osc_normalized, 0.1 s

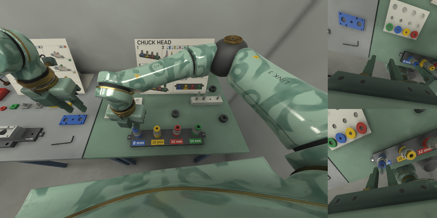R 319 88 140, -1 1 -100, -23 -97 -1, 22. L 372 275 216, 0 0 -100, -6 -100 0, 37. Base. Camera 122 -8 542, 54 -7 -84, -12 -99 0

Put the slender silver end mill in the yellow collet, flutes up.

[0.014, -0.029, 0.057, 0.000, 0.000, 0.000, 0.53, 0.000, 0.000, 0.000, 0.000, 0.000, 0.000, 0.33, 0.000, 0.000, 0.000]
